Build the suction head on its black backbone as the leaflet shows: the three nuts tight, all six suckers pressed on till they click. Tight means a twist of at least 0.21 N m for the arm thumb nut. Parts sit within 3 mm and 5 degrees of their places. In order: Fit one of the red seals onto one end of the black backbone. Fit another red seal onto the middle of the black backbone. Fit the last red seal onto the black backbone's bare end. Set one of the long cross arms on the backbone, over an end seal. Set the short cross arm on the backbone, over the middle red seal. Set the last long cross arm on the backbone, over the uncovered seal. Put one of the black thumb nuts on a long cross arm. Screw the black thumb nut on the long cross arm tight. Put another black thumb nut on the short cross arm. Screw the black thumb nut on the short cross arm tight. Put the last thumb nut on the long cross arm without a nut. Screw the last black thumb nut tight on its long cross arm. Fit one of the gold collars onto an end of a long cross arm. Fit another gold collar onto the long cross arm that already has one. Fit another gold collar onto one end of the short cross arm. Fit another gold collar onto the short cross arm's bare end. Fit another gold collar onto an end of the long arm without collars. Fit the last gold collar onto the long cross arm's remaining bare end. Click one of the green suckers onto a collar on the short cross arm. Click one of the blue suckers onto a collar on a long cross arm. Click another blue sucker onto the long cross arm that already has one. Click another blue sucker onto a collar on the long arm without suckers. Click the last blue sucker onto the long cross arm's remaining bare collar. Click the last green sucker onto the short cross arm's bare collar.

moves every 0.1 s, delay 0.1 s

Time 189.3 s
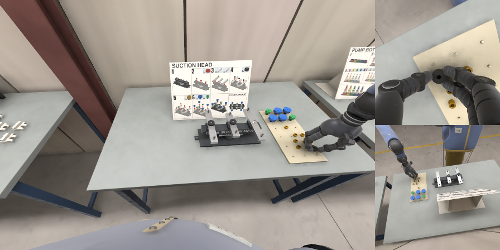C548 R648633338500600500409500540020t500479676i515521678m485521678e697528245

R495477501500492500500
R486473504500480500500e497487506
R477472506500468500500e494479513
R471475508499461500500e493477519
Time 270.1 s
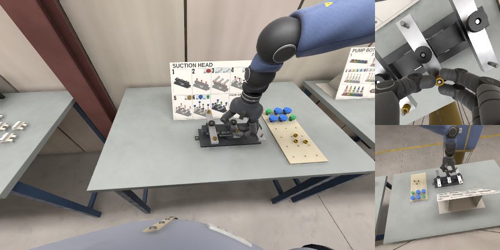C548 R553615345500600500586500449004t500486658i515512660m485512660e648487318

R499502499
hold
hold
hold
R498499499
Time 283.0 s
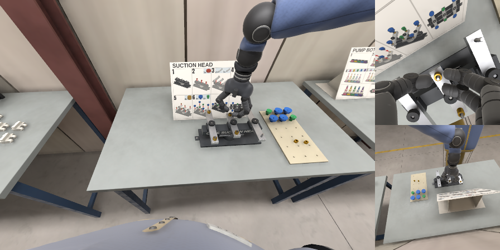C548 R554609371500600500586500448017t500479658i515519660m485519660e643485321

R542483488500504500500e534499465
R555497485499506500500e541509462
R559505485499507499500e544515461
R558511485500507499500e541520462
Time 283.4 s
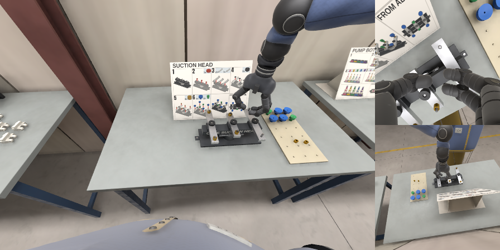C548 R575606366499600500581501442017t500479658i515519660m485519660e659487306

R557513484500507499500e539522461
R556515484500508499500e537523461
R556516484500508499500e534525461
R557516485500508499500e531525460
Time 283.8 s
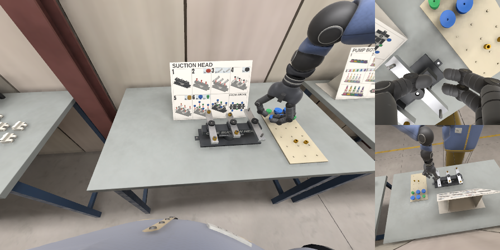C548 R599613360499600500574501433017t500479658i515519660m485519660e675497289

R558516484500507499500e530526457
R557516485500507499500
R556517485500507498500
R554519485500507498500e521528463
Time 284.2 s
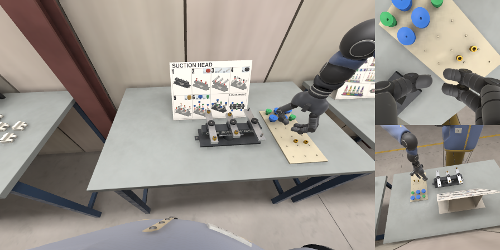C548 R623620355499600500567501426017t500479658i515519660m485519660e687508271

R552522485500506499500e518527464
R544524488500505499500
R530525492500504499500
R516519496
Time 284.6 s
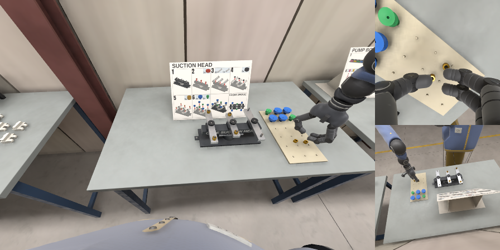C548 R642631350499600500561501421017t500479658i515519660m485519660e693519259

R506508498
hold
hold
hold
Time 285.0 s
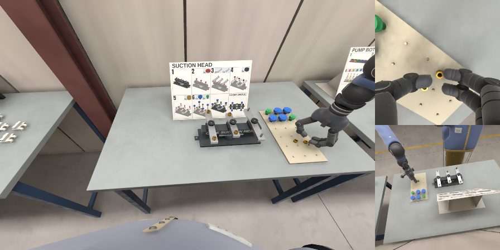C548 R644633350499600500561500421017t500479658i515519660m485519660e693520258

hold
R499499500
hold
R499498500
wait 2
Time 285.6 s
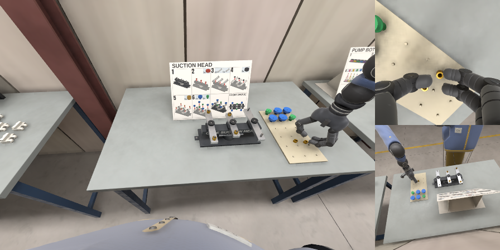C548 R644633350500600500561500421017t500479658i515519660m485519660e693520259

hold
R499503499
R499508498
R499510498
R499510498
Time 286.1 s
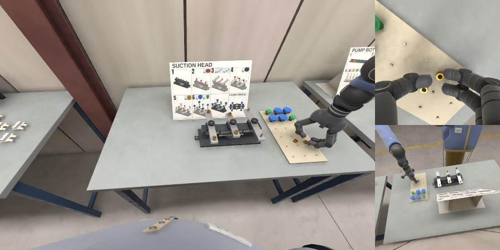C548 R644636350500600500561500421017t500479658i515519660m485519660e693521259

R499508499
R499507499
R499505499
R499503499
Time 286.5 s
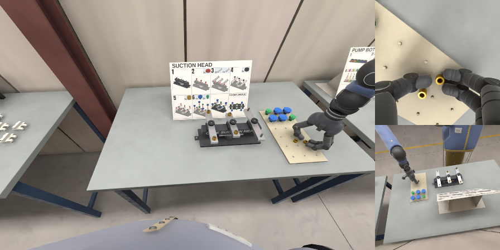C548 R644640349500600500561500421017t500479658i515519660m485519660e694523260

R499501499
Rt500505500i500496500m500496500
Rt500506500i500495500m500495500
hold
Rt500503501i500495501m500496501
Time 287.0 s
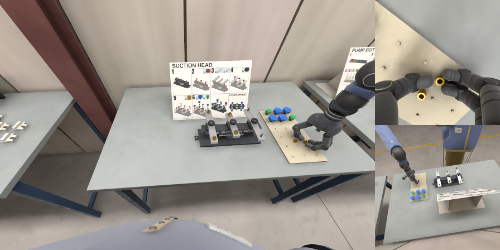C548 R644640350500600500561500421009t500484658i515516660m485515660e694523260

Rt500503501i500496501m500496501
Rt500497501i500495501m500499501
Rt500497500i500495500m500501500
Ri500495500
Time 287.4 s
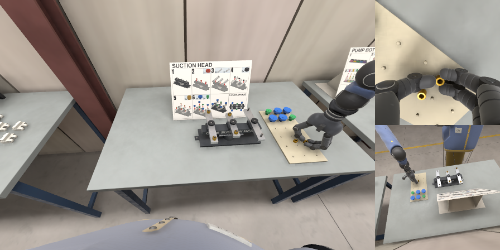C548 R644640350500600500561500421005t500485659i515512660m485513660e694523260

Rt500502500i500500499m500499500
Rt500504499i500501500m500497500
Rm500497499
hold
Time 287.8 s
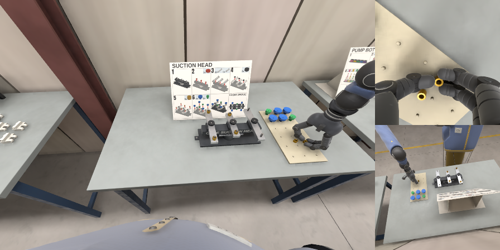C548 R644640350500600500561500421004t500485658i515510659m485513660e694523260

hold
R499496499e499497500
R498491499
R497483499
